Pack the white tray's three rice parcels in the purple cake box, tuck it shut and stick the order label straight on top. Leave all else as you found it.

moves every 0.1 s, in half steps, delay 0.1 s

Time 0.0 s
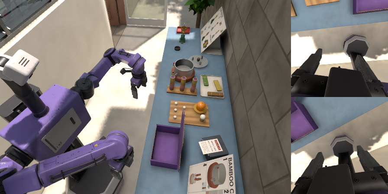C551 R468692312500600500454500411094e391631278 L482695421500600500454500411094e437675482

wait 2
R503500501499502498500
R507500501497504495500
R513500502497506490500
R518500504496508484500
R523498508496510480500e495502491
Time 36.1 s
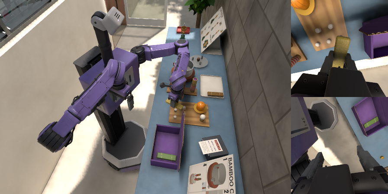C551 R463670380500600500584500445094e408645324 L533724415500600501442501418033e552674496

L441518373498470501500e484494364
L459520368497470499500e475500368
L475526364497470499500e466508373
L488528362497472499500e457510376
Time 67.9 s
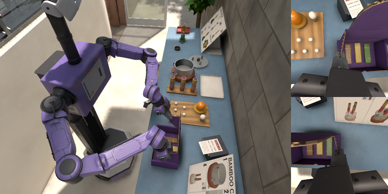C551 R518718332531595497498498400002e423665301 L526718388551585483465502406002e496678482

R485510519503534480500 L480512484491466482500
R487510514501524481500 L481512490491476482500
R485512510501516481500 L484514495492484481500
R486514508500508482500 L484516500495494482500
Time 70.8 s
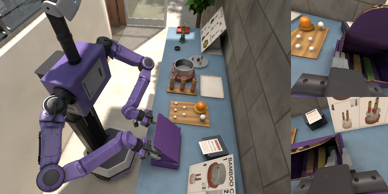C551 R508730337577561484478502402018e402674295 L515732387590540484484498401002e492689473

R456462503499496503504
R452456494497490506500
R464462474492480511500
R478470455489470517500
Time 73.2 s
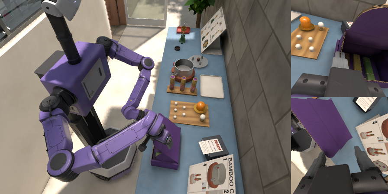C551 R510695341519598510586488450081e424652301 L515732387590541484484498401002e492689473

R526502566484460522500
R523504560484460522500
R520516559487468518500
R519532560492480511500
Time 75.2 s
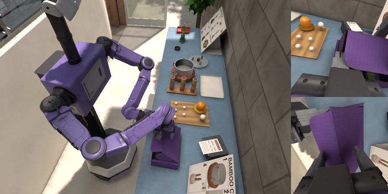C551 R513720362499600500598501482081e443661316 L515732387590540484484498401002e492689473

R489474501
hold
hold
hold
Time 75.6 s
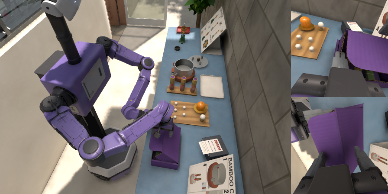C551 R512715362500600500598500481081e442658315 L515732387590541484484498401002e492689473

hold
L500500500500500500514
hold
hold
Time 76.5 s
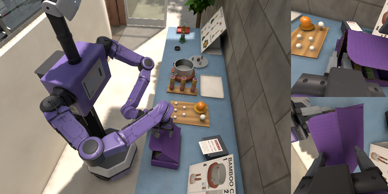C551 R512715362500600500598500481081e442658315 L513731388590541484484498401016e491690473

L473492551493502522500
L501496570490504532500
L530498577488506541500
L547498570485508544500
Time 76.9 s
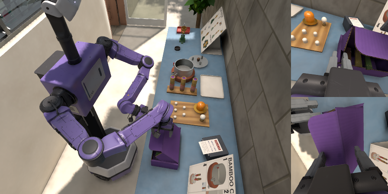C551 R512715362500600500598500481081e442658315 L508730394585549481483493402016e491690482

L560498554483512545496
L571498532483514545500
L584498512483518545497e496444577
L591498497483518545500
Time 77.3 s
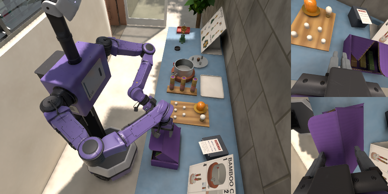C551 R512715362500600500598500481081e442658315 L516730404569566472480480404012e494678501

L595496488482520543500
L598496484481520544500
L596496481480520543492
L591498474480518543500e510490476
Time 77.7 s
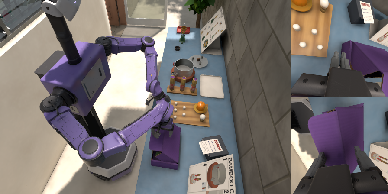C551 R512715362500600500598500481081e442658315 L531731403547578460477467409008e494671507

L580502462479520538500e511508460
L569508447476526531500e513528439
L555516430472532524500e508546426
L542526417469534519500e502558410
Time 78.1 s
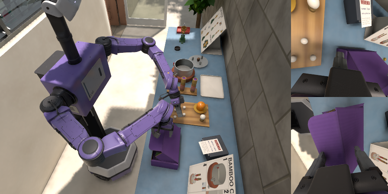C551 R512715362500600500598500481081e442658315 L545731398524581447476452416000e496671502

L526532409470534516500e496566394
L512538408471530513500
L494544412476524510500
L479548423483516507500
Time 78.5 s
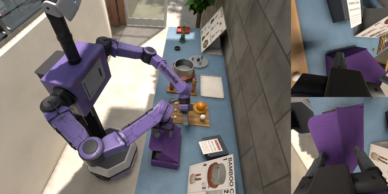C551 R512715362500600500598500481081e442658315 L550735384504573432467436430000e496681486

R498508501500500500500 L471548434490510503500
R492522502500500504500 L468546444495508503500
R490534503502500508500 L473536458496504502500
R492542502502500508500 L484522474
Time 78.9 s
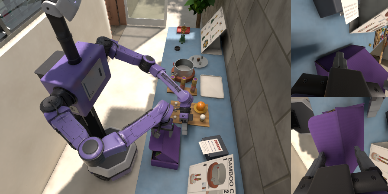C551 R511716362499600500598501481081e442659315 L547743373496567426464430438000e493686472

R500542500501502502500
R506538499498502492500e497526499
R512530498496500480494
R514522497494500467500
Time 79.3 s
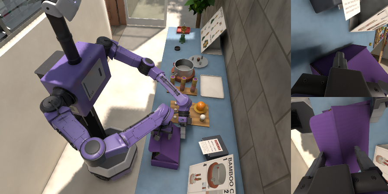C551 R511723362497600501598503481082e443661315 L545745370495567426464429439000e492687469

R514518497493500456492
R512516498491500453500
R508520498490500451491e457524466
R505524497490500451500e460526471
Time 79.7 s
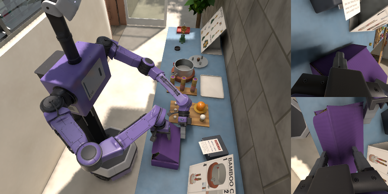C551 R513726362517599497597483481069e438664311 L545745370495567426464429439000e492687469

R500528500491500453493e458530472
R494530501493500456496e461530478
R489534501493500461500e463534481
R488534502494500463500
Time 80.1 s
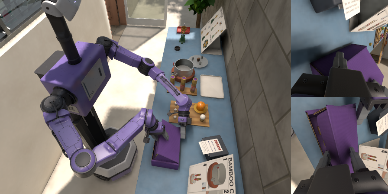C551 R513730362542590492589457483056e432669307 L545745370495567426464429439000e492687469

R490530503496500471497
hold
hold
R498504501499500498500
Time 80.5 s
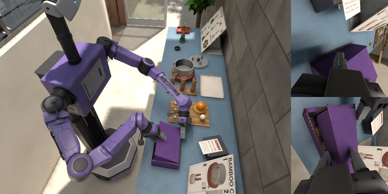C551 R511734362557581489580442484055e427673305 L545746370495567426464429439000e492687469

hold
hold
hold
hold
R492508502502500512500
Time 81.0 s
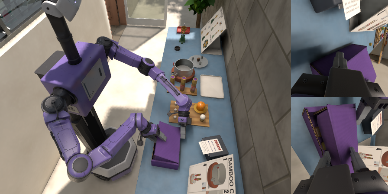C551 R511735362558581489579441485055e427674305 L545746369495567426464429439000e492687469

R488514504504500525517
R482518505507500535500
R480520504508500541512
R480522504509500543500e524494515
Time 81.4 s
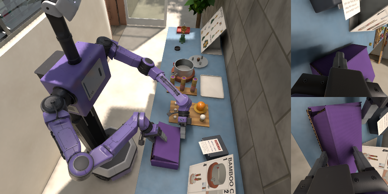C551 R509736362547588491586452483079e429672305 L545745370495567426464429439000e492687469

R486516503509500543506e525496516
R488514502510500544500
R489512501508500545503
R494512501508500545500
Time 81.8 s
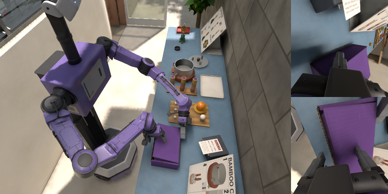C551 R506739363525597495595475482090e433671308 L545745370495567426464429439000e492687469

R496510500509500543500
R498514501506500533500
R500516500505500522500
R500514500
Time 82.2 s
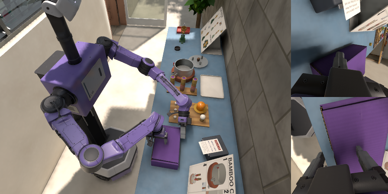C551 R506741363503600499598497481089e438670312 L545746370495567426464429439000e492687469

hold
hold
hold
R502480499499500498500e498494496 L506484515
R504454500500498496500e493488490 L511464530
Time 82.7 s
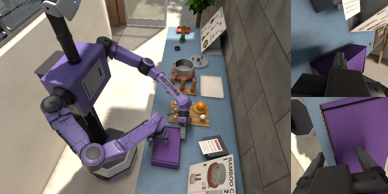C551 R505742363501600500598499481090e440670314 L545745370495567426464429439000e492687469

R515422499500494482500 L517438554504500500500
R526406498500488470500 L513420570510498502500e522462579
R548420493500486462500 L504410584521496505500
R571444485500484457500 L492410592532492505510
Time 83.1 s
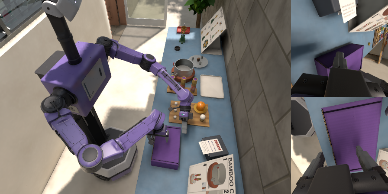C551 R508732363508600500598492484090e438667311 L547738376495568427465430437000e494684478

R598472480499484455500e495516498 L478416595540490508508
R617488474498482454500e501528506 L466424597545488508530
R626498474498482454500e508536514 L451438596545488508500
R626506474500482453484 L440450595543488509540
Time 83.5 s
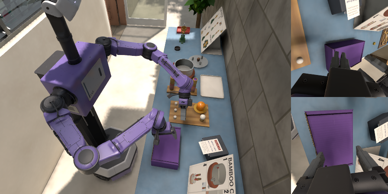C551 R521725360532595502595468493090e436667310 L544723391497581441470443424021e498671492

R626516474499484451500 L427460593543488509534e492440561
R626526474499484451463 L422468591540490508533e489446556
R625538474499482451500 L427474580538492507500e491454543
R618546476500482453460 L440480566531494506500e492464532
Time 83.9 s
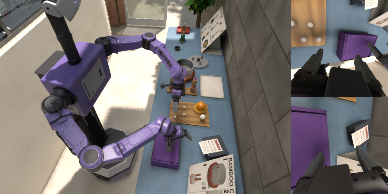C551 R542727356555584505584445502090e439673313 L534716407497592461478461410094e497660502

R601546478500484457500 L462488543521496505500
R581542482499488464462 L480494522
R551528489498494476500
R526514493 L496500502503500501500
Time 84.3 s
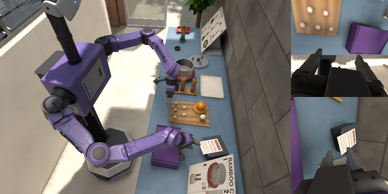C551 R560734352572569511568427509040e442679320 L526713415496596473482473405094e496656507

hold
R502502499501500497500
hold
hold
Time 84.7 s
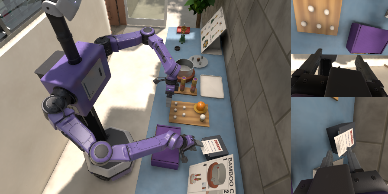C551 R563735352575564512564424510040e443681322 L526713415495597474482474405094e496656507

hold
hold
hold
R513508502
R525518505
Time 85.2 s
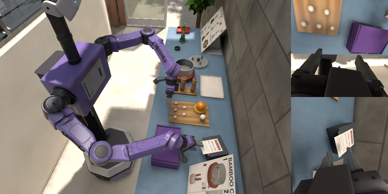C551 R563736352576564512563423510040e443681322 L526713415495597474482474405094e496656507

R535524506500498500500
R538528507
R535526506
R530524505
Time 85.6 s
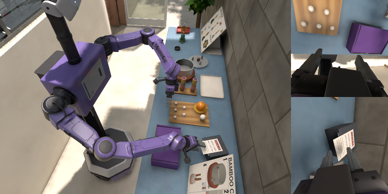C551 R568739353575564513564423510040e447682328 L526713415495597474482474405094e496656507

R517516502
R510506502
R504486500
R503472501
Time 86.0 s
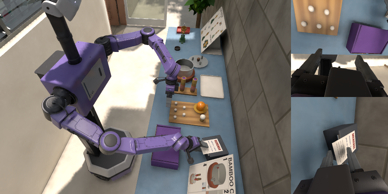C551 R572742353575564513563423510040e451682335 L526713415495597474482474405094e496656507

R502472499e497494490
hold
hold
R500498500500500500460
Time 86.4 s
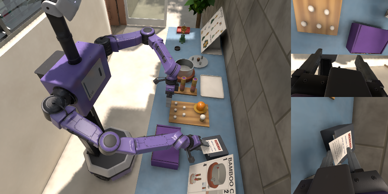C551 R572738353575564513563423511040e450681334 L526713415495597474482474405094e496656507

hold
R500500500
R500500500
hold
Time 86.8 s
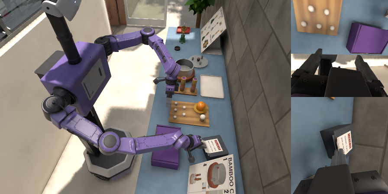C551 R572738353575564513563423511000e450681334 L526713415495597474482474405094e496656507

hold
R500480500
R500458500
R500438500
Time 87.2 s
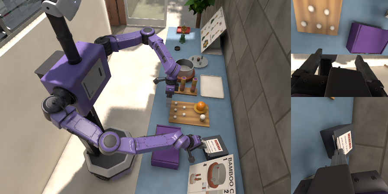C551 R572738353575564513564423510000e450681333 L526713415495597474482474405094e496656507

R498428501
R494418501e492470468
R486410503500502500500e484472461
R454424507500508500500
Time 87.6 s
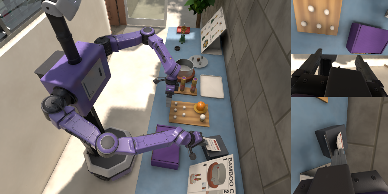C551 R572727353576564513563423511000e450676329 L526713415495597474482474405094e496656507

R418446512500516500500
R385474514500522500500e431496417
R367490519500526500500e427508426
R361500520500528500500e428514437
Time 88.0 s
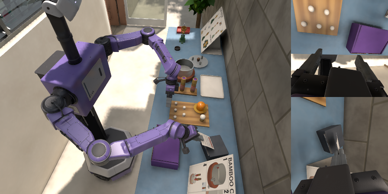C551 R561717355576564507564423506000e443673318 L526713415495597474482474405094e496656507

R359504521500528500500e431516446
R359506521500528500500e435516455
R361506520500526500500e443516465
R375504517500524500500e452514473
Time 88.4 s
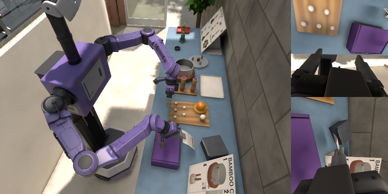C551 R539717358577564495564423496000e431676308 L526713415495597474482474405094e496656507

R397504514500520500500e464514483
R434504508
hold
R489504501
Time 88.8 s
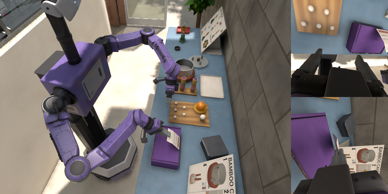C551 R521717360576563487562423489000e424678304 L526713415495597474482474405094e496656507

R496502502501502502500
hold
hold
hold
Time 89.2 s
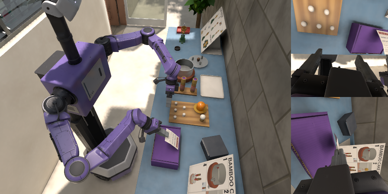C551 R519717360576564486563423488000e424678304 L526713415495597474482474405094e496656507

R496516502
R490532503498498501500
R480544506
R474544507500498500500
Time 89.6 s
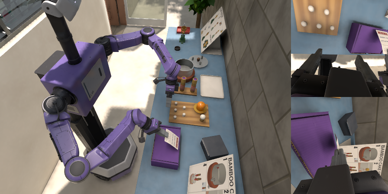C551 R519719361575564486563423488000e424678304 L526713415495597474482474405094e496656507

R472546506
R473548505
R475548504
R478550505e486524503
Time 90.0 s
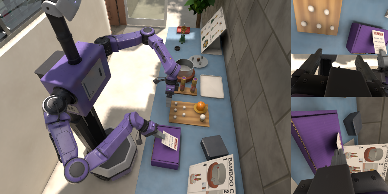C551 R515727362576564486563423489000e421681304 L526713415495597474482474405094e496656507

R481548503
R486546503
R491526500
R496508500500500500516
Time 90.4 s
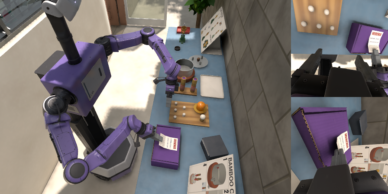C551 R511735362575564486563423489000e419684305 L526713415495597474482474405094e496656507

R498496501
hold
hold
R497496499
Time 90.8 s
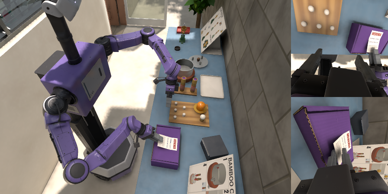C551 R511736362575564486563423489016e419684305 L526713415495597474482474405094e496656507

R483494502
R466488504501500502500
R455480508502500512500
R455474508504500525500
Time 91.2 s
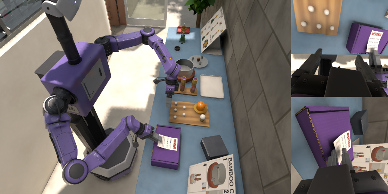C551 R509735363575564486563423488016e418684304 L526713415495597474482474405094e496656507

R478472505506502537500e517476498
R501476502508500545493e535472506
R524488498508500550500e550478517
R532502497509500552491
